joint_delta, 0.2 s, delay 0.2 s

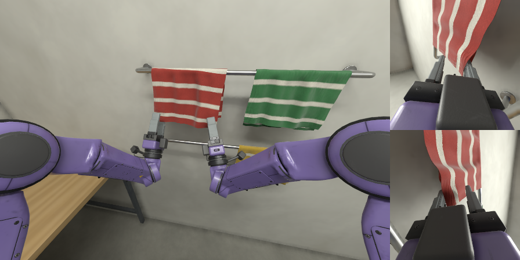R joints 143 1 28 114 -139 -126 99, 577 -59 1127, 73 13 67, -68 11 72, 50. L joints 141 5 16 109 -144 -129 125, 609 143 1132, 66 -11 74, 73 -12 -67, 49. Torso joints 610. Base. Head 0 30. Camera 141 0 1352, 87 0 -50, 0 -100 0

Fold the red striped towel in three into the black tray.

R498500500500500495501497 L500502501502500497500500 B500500500
